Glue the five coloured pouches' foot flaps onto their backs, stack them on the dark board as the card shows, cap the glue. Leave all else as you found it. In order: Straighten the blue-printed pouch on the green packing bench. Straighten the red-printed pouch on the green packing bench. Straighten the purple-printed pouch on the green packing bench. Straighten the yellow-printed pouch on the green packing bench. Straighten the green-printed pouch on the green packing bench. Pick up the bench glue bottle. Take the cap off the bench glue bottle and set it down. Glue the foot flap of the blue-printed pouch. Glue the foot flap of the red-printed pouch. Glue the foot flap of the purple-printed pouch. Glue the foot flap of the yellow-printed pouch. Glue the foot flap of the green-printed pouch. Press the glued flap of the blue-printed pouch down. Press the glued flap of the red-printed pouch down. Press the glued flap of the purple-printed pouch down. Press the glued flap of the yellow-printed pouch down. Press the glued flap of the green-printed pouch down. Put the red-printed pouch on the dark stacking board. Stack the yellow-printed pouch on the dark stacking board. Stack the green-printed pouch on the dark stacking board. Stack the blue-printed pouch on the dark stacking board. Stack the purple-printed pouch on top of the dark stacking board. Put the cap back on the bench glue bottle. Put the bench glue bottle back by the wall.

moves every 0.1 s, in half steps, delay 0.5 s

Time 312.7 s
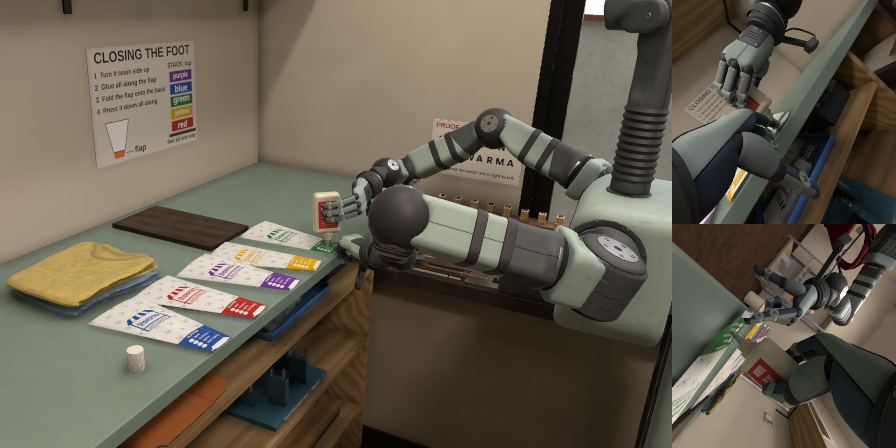C520 R499610566408525471529499404023t512518605i518554606m503553606r489553603e591567598 L513636552472586542548551429062t512510603i513409603m505463563r491466555e528571452

L502510498
hold
Rt503515497r500498499 L500496500
L502488498i501503501
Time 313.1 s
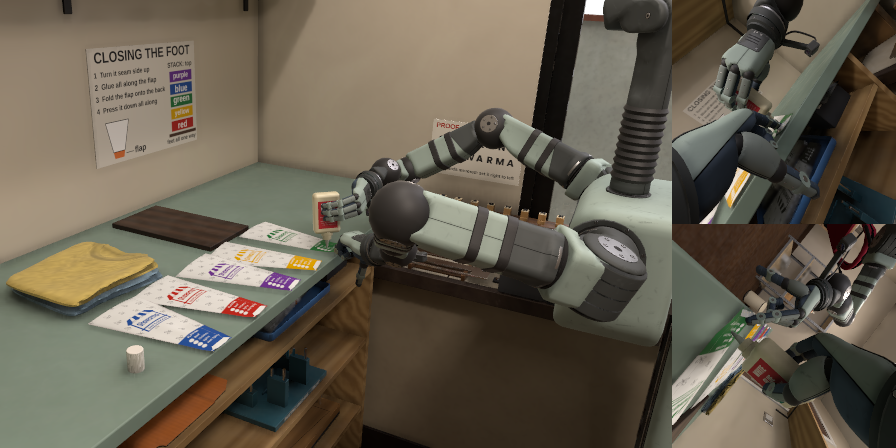C520 R499610566408525471530499404023t512518605i518554606m503553606r489553603e591567598 L513635554472586542549550428061t512510603i513411604m505463563r491466555e528569454

L504480498i501503501
R502498498 L513474493i500501500
R502484498 L534476483i500499500
R502470498 L551482475
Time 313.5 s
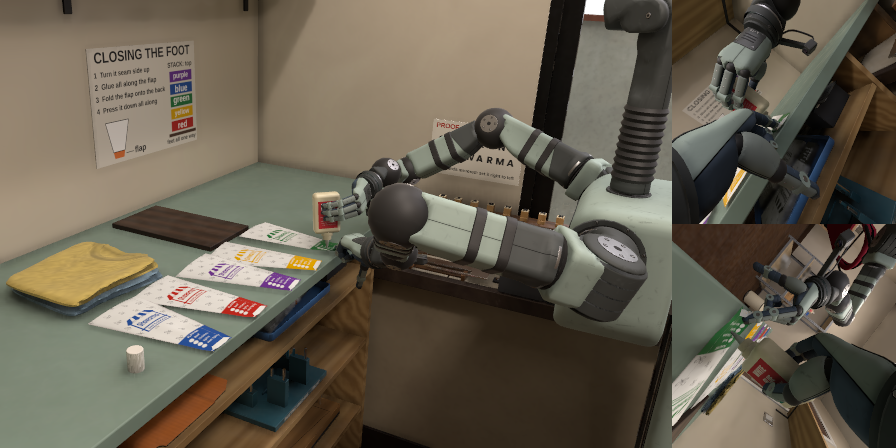C520 R499610566408525471530499404023t512518605i518554606m503553606r489553603e591567598 L513636554472586542549551429062t512510603i512409603m505463563r491466555e528570454

R502472498 L538488479
hold
Rt499515497
hold
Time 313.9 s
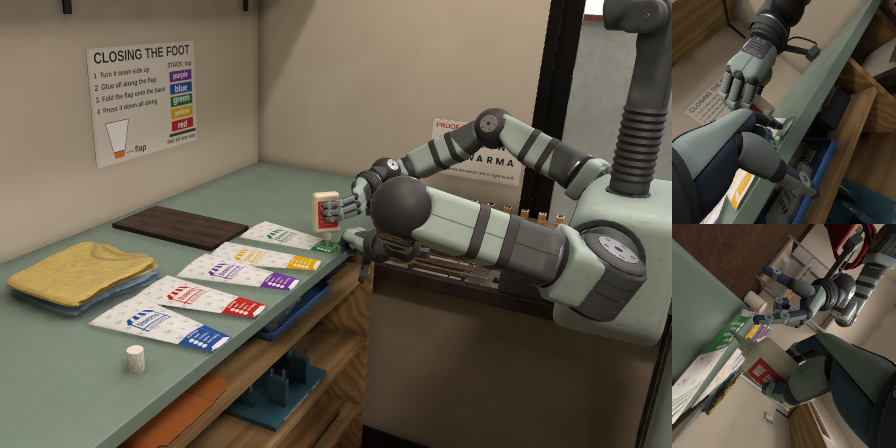C520 R498610566408526471529499404023t513518605i518554606m503553605r489552602e591567598 L515632553472587542549550428060t512510603i513412604m505463563r491466555e529568453

hold
hold
L504498498
hold
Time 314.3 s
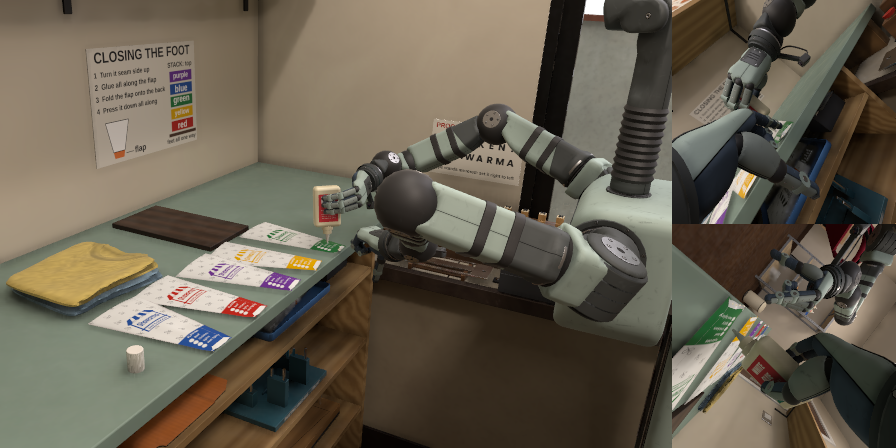C520 R499606566408526471529499404023t515518605i518554606m503553605r489552602e592564598 L521630550472586542549550428061t512510603i513411604m505463563r491466555e530565451

Rt498515497m500495498r501500500
L502498498
hold
hold
R498504498500492500500 L497502510500496500500
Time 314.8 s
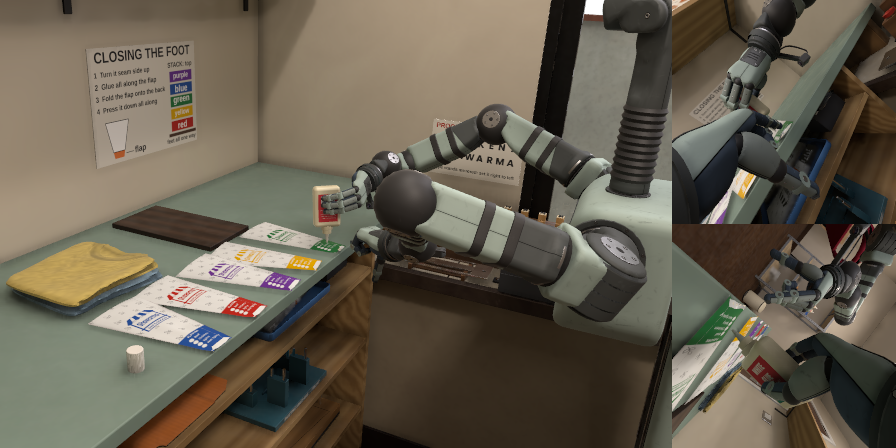C520 R498606566408526471529499404023t514518605i518554606m503553605r489552602e592564598 L521630550472587541549550428061t512510603i513411604m505463563r491466555e530565451

R494512501500486500500 L494506522500492500500
R495516506500490500500 L493510530500490500500
R500512502 L493508528500492500500
R504506498 L490506517500494500500
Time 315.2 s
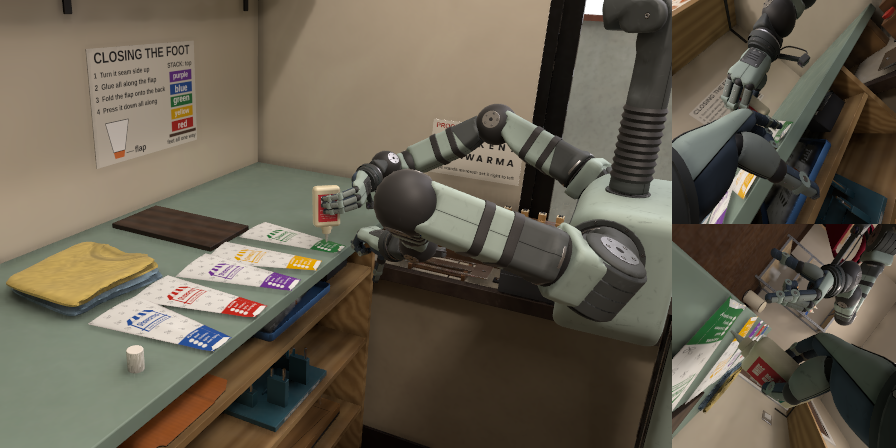C520 R498606566408526471529499404023t513518605i518554606m503553605r490552602e592564598 L521630550472587541549550428061t512510603i513411604m505463563r491466555e530565451

R504506496 L487504509e495516506
R502504496 L487504505e496514502
L490506503
L492506503
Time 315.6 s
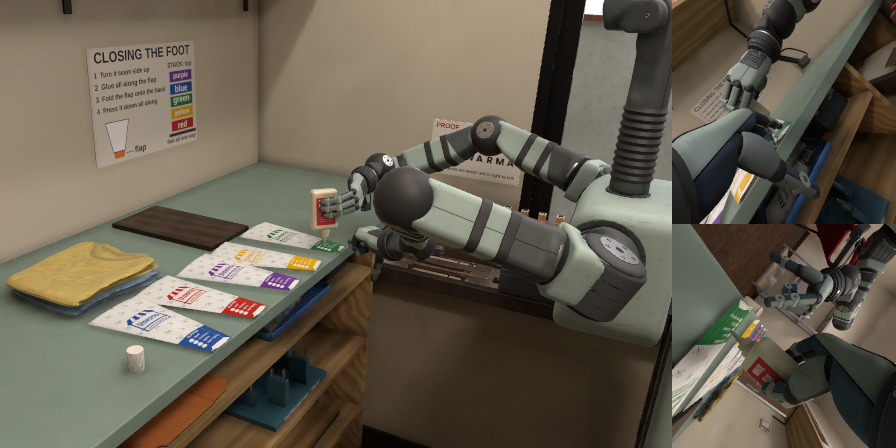C520 R497608567410526465536499407023t513518605i518554606m503553605r490553602e589572598 L520632554470587540552550431061t512510603i513411604m505463563r491466555e530565458

L494506503
L498510502
L500516498
hold
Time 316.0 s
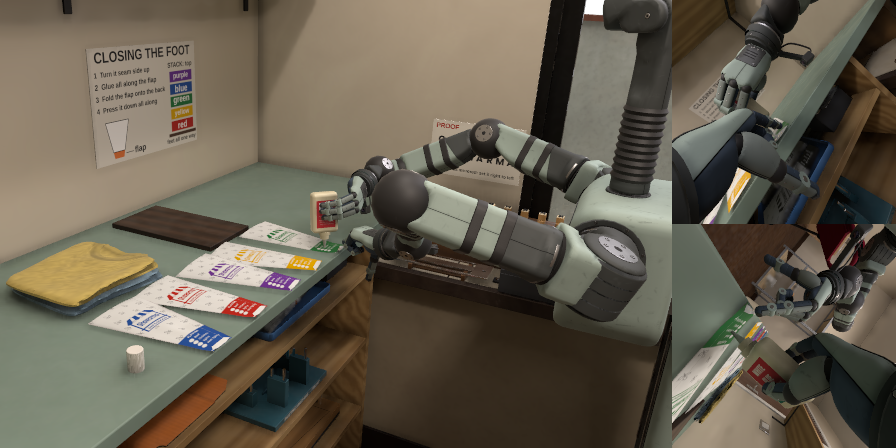C520 R497610566410525465536499407023t513518605i518554606m503553605r490553602e589573598 L517633557469587539554550432061t512510603i513411604m505463563r491466555e529567461

hold
L500494498
L500484498i499503501
L497488494
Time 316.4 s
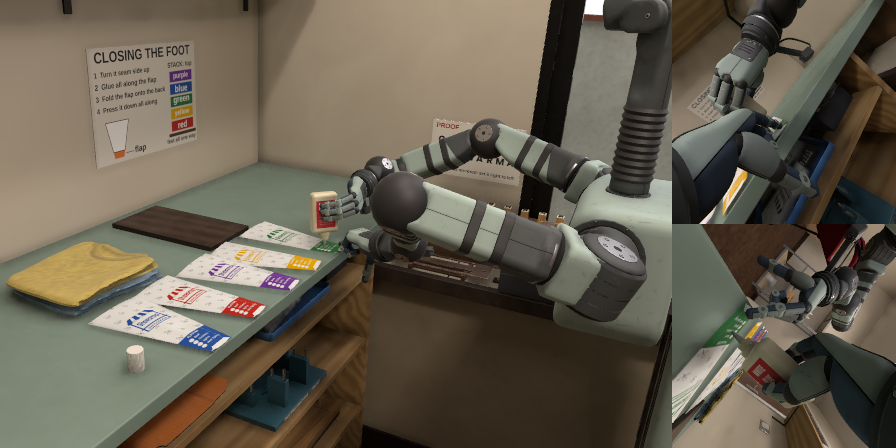C520 R497610566410526465536499407023t512518605i518554606m503553605r490553602e589573598 L516635558469587539554550432061t512510603i513411604m505463563r491466555e529568461

L497500490i500501500
L499510490
L500512496
L500510498
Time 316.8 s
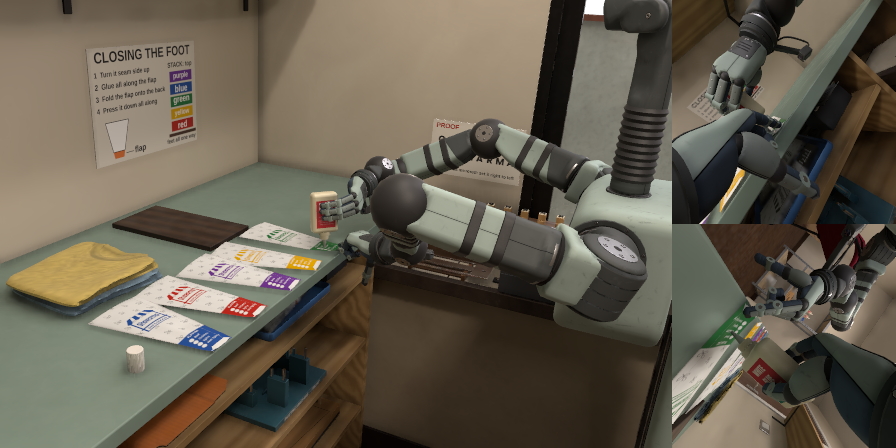C520 R497610566410526465536499407023t512518605i518554606m503553605r490553602e589573598 L516636557469586539554550432062t512510603i513409603m505463563r491466555e529569461

L500504498
R502500500 L500494498
L502482496
L507478489i499503501
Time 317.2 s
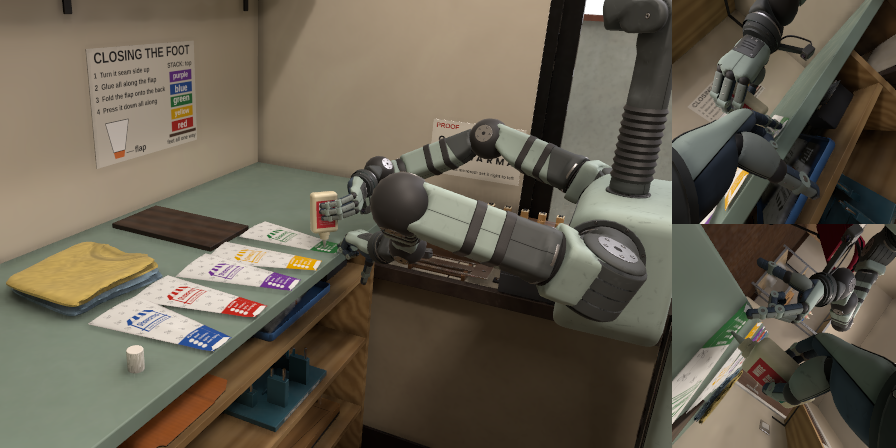C520 R497610566410526465536499407023t512518605i518554606m503553605r490553602e589573598 L515635556469587539554550432061t512510603i513411604m505463563r491466555e529568460

L510482483i500501501
L501496488
R502500498 L492506499i500499500
L490510503
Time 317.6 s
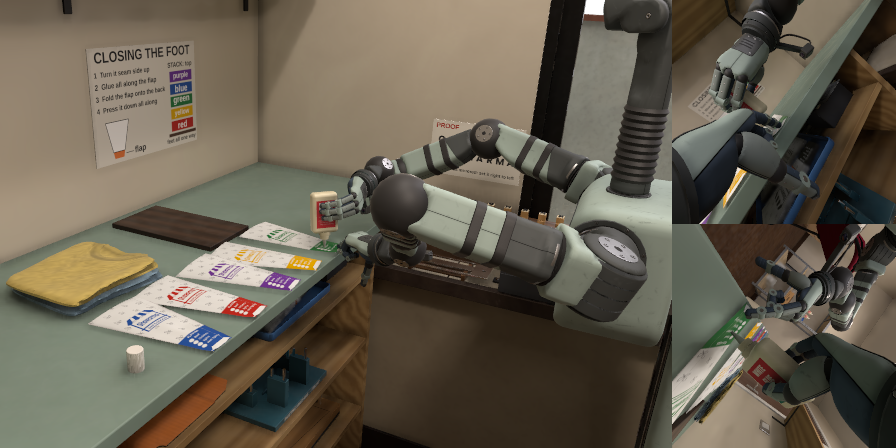C520 R497610566410526465536499407023t512518605i518554606m503553605r490553602e589573598 L515636556469587539554550432061t512510603i513410603m505463563r491466555e529568460

L494508503
L498512500
L500516500e494520501
hold
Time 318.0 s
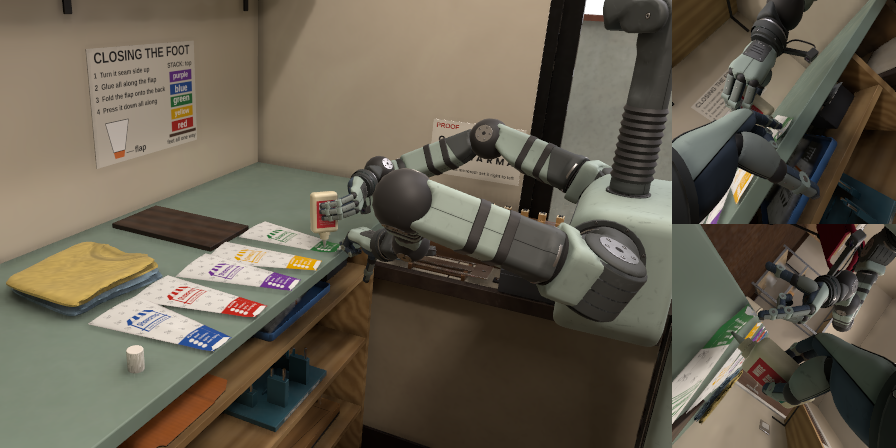C520 R497610566410526465536499407023t512518605i518554606m503553605r490553602e589573598 L516633554469587539554550432061t512510603i513411604m505463563r491466555e530566457

Li500502501
L502492498
L502482496i501503501
L505478486i501503501
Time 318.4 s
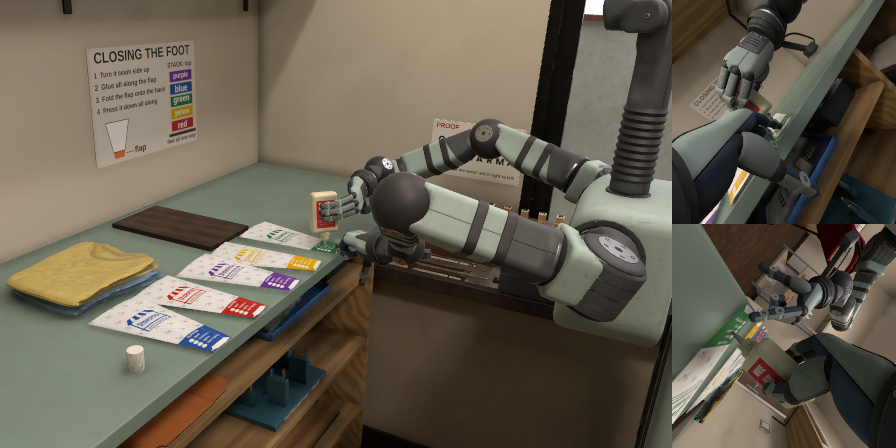C520 R497610567410526465536499407023t512518605i518554606m503553605r490553602e589573598 L514635554469587539554550432061t512510603i513410604m505463563r491466555e529568458

L506482476i500501500
L499496484i500499500
L490508497
L490510503
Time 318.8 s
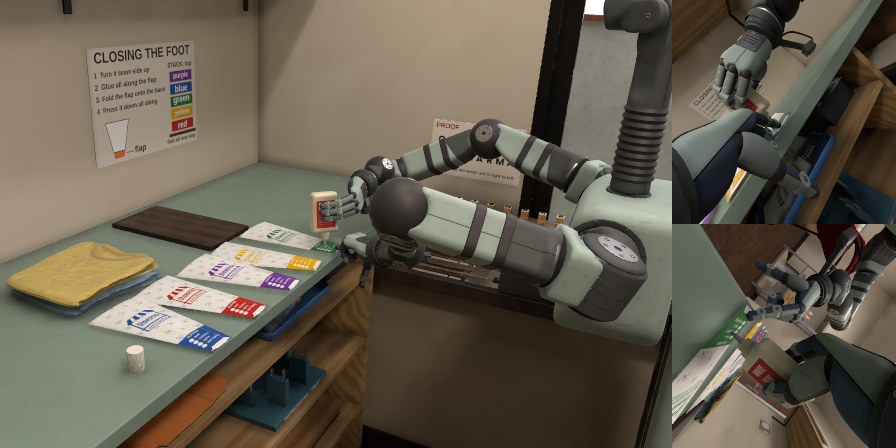C520 R497610567410526465536499407023t512518605i518554606m503553605r490553602e589573598 L514635554469586539554550432062t512510603i512409603m505463563r491466555e529569458

L494508503
L496512502
L500514500
L500510498
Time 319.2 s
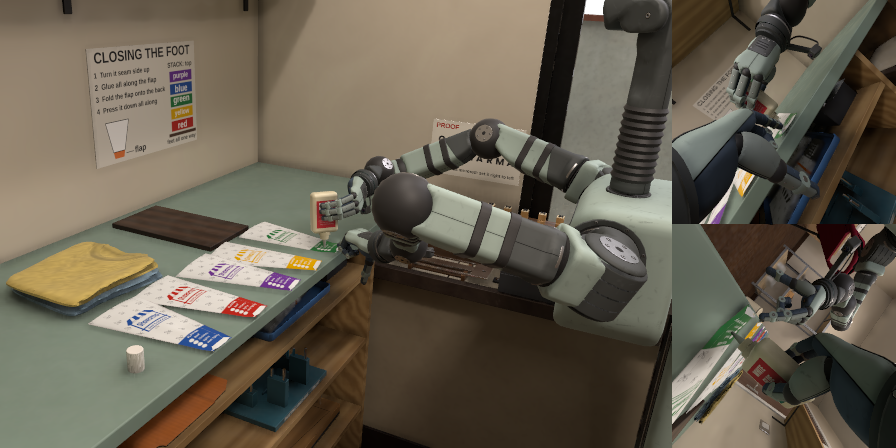C520 R497610566410526465536499407023t512518605i518554606m503553605r490553602e589573598 L514633551469587539554550432060t512510603i513412604m505463563r491466555e529567454

L500504498
Rt502515497m501495498r499499500 L500494500
L502486500i500502501
L504490504
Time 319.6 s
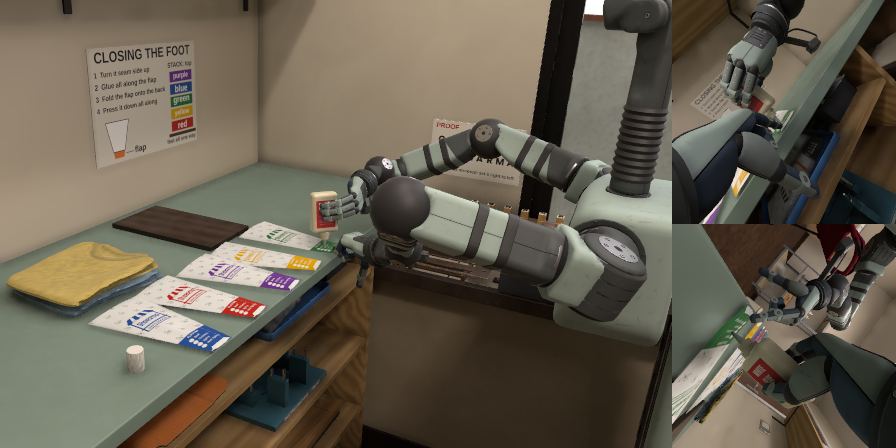C520 R497610567410526465536499407023t512518605i518554606m503553605r490553602e589573598 L513635552469587539554550432061t512510603i513411604m505463563r491466555e529568455

L505500507
L506510505
L502512502
L502508500
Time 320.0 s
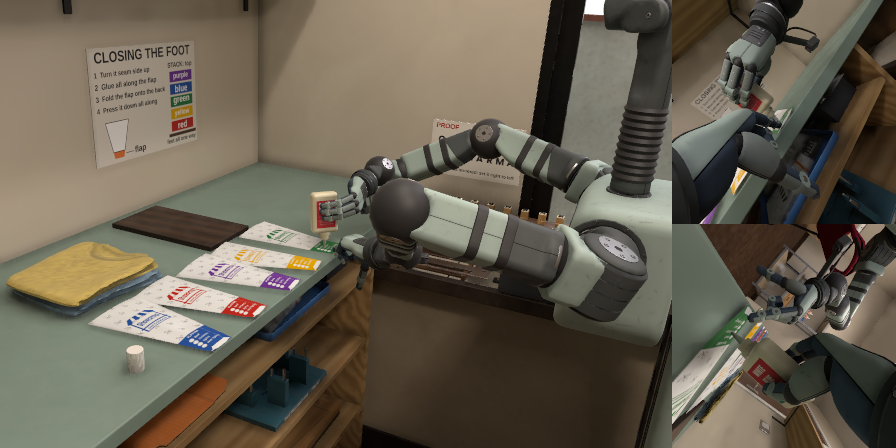C520 R497610566410526465536499407023t512518605i518554606m503553605r489553602e589573598 L513636552469586539554550432061t512510603i513410603m505463563r491466555e529569455

hold
L500498500
L500488500
L504480498
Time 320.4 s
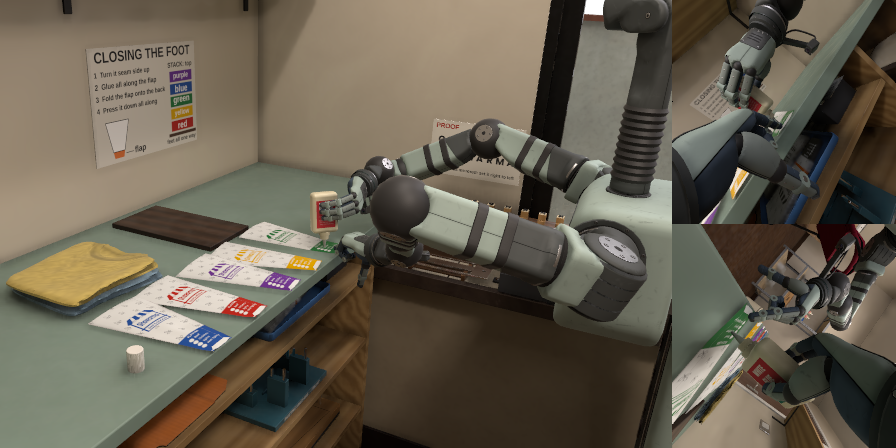C520 R497610567410525465536499407023t512518605i518554606m503553605r489553603e589573598 L513635553469587539554550432061t512510603i513411604m505463563r491466555e529568456

R502498498 L513474495
R504482498 L535476493
R502468498 L553482493e503490506
R502472498 L541488496
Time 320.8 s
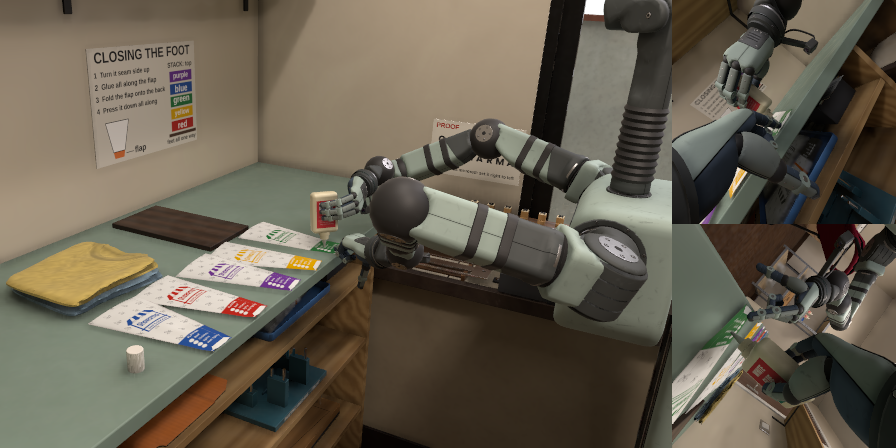C520 R497610566410526465536499407023t512518605i518554606m503553605r489553603e589573598 L513636553469586540554550432061t512510603i513410603m505463563r491466555e529569456

L516496497
hold
Rt499515497
R506492503
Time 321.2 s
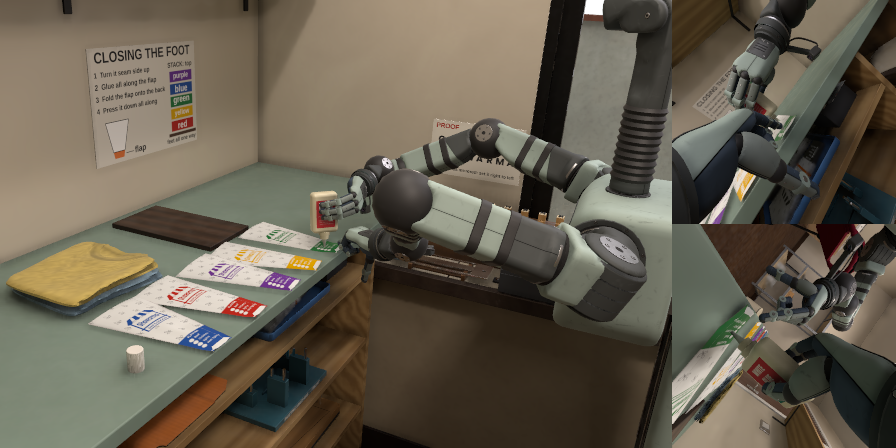C520 R497609567410526465536499407023t513518605i518554606m503553605r489553603e589572598 L516631552469587539554550432061t512510603i513411604m505463563r491466555e530565456

R521474534498500500500
R536458566496502498500 L502494498t501499500i500502500
R536456564489512491500 L499478494491502493500t500495501i499505501
R528462541483520484500 L493460485481504486500t500492501i500505501
